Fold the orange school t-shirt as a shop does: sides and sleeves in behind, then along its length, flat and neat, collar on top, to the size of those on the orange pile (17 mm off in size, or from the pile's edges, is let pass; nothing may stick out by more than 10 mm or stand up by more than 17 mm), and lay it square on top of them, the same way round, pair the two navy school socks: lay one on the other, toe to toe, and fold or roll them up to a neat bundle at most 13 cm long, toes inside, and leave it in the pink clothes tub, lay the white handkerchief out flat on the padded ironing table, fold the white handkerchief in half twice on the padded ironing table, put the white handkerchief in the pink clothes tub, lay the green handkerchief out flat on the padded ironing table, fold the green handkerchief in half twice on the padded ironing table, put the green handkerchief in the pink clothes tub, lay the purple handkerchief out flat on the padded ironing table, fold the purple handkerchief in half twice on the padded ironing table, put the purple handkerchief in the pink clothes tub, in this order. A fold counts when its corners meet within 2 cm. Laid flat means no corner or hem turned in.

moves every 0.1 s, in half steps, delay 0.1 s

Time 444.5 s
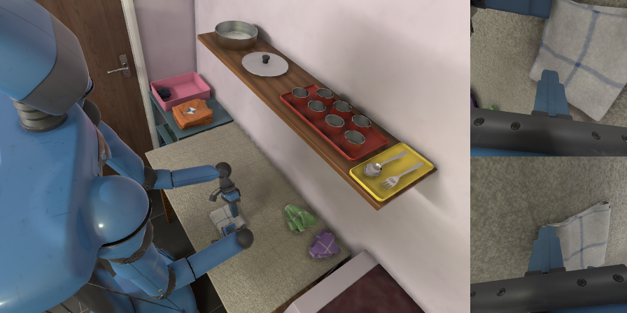C548 R504782386471584545455446571000e454726317 L517774405530584454455555570000e422720413

hold
hold
hold
R500490500 L489488510511500507510
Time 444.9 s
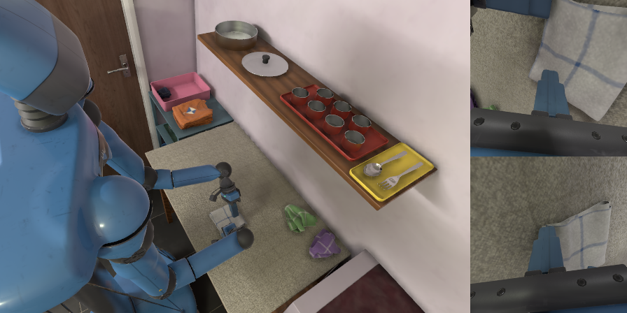C548 R504782386471584545455446571000e454726317 L517774405529584454455555570000e422720413

R500480498 L478478521520500511500
R501476496 L473476526521500514500
R501476494498500500512 L471480526519500513520
R510468486492500492500 L470486528521500514500
